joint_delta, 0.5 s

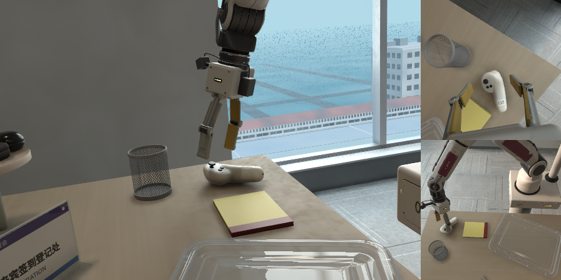R joints 66 40 101 -157 -31 -41, 301 -504 80, 26 -8 -96, -68 -72 -12, 98. Camera 469 354 325, -17 -95 -25, -97 20 -10

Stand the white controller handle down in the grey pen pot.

R490559479525534477460
